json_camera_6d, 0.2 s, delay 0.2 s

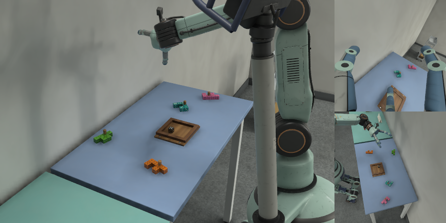R -22 -263 1325, -10 -12 99, 93 34 14, 142, tips 0 -82 147, 71 41 147, -71 41 147. Base. Camera 1608, 0 -87 -49
{"arm": {"position": [-0.022, -0.263, 1.325], "rotation": [0.348, -0.935, -0.076, 0.932, 0.335, 0.137], "gripper": 0.142, "thumb": [0.000, -0.082, 0.147], "index": [0.071, 0.041, 0.147], "middle": [-0.071, 0.041, 0.147]}, "base": [0.000, 0.000, 0.000]}

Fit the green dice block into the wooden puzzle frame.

{"arm": {"position": [-0.022, -0.263, 1.326], "rotation": [0.348, -0.935, -0.075, 0.932, 0.336, 0.137], "gripper": 0.142, "thumb": [0.000, -0.082, 0.147], "index": [0.071, 0.041, 0.147], "middle": [-0.071, 0.041, 0.147]}, "base": [-0.009, 0.030, -0.001]}
